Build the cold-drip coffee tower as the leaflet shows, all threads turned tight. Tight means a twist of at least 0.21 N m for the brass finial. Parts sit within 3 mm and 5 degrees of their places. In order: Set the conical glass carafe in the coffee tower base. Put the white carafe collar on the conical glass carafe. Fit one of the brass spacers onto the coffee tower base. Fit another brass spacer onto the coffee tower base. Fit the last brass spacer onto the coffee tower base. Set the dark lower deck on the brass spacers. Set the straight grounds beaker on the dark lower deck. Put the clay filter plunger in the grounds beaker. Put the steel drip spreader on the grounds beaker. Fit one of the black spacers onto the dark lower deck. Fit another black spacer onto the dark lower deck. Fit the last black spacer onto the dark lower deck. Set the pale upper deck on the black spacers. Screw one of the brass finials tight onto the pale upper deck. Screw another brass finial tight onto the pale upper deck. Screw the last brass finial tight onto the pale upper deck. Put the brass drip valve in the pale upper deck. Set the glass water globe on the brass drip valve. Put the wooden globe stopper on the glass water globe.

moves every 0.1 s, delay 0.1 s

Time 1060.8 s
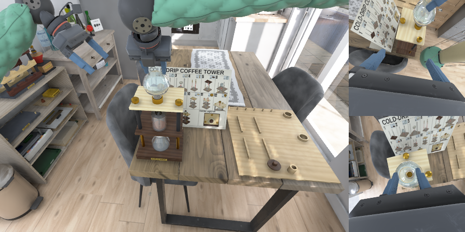C542 R485567377504586550600500492045e608504352 L436567391564576495492500400110e339591307

hold
hold
R501498499
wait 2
R501500499
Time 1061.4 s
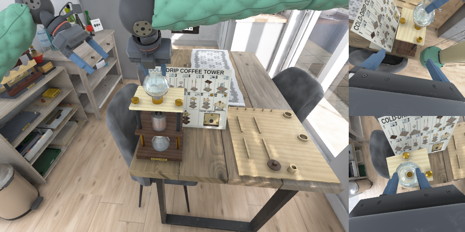C542 R485568377504586550600500492045e608505352 L436567391564576495492500400110e339591307

R501503499
R501504499
R501503498
R501502498
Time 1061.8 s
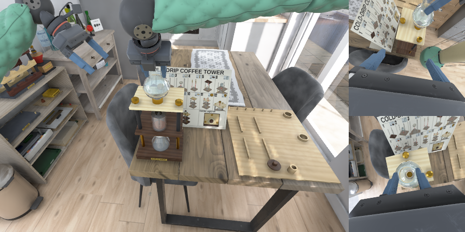C542 R485570377504587550600500492045e608506353 L436567391564576495492500400110e339591307

R501501499500500500519
hold
hold
hold
